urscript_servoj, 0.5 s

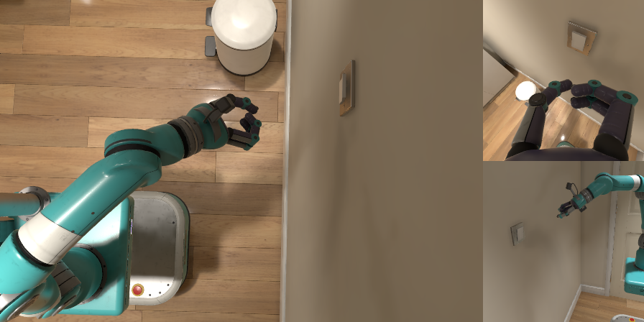R joints -44 10 77 -27 42 96, 468 345 1217, 71 46 -53, 56 -83 4, 0, tips 0 5 118, 10 15 94, -10 15 94. Torso joints 495. Camera 457 188 1925, 0 9 -100, 100 3 0
servoj([-0.7726, 0.1767, 1.3513, -0.4784, 0.7362, 1.6727])
rq_move(255)
set_thumb([0.000, 0.005, 0.118])
set_index([0.010, 0.015, 0.094])
set_middle([-0.010, 0.015, 0.094])
set_torso([0.495])

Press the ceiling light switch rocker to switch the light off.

servoj([-0.9007, 0.4752, 1.0730, -1.1630, 0.8515, 2.4029])
set_thumb([0.000, -0.002, 0.123])
set_index([0.010, 0.011, 0.090])
set_middle([-0.010, 0.011, 0.090])
